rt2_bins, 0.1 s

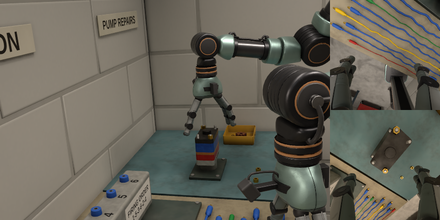R 487 -388 164, -1 0 -100, -97 -24 1, 126, tips 0 -75 146, 12 73 147, -12 73 147. L 545 237 162, 0 0 -100, 0 -100 0, 126, tips 0 75 145, 12 -74 147, -12 -74 147. Base. Camera 789 687 521, -15 -95 -26, -98 18 -8

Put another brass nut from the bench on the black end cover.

0 126 129 126 128 128 135 14 128 135 129 128 121 128 128 121 128 128 128 128 128 128 128 0 128 128 128 128 128 128 128 128 128 128 128 128
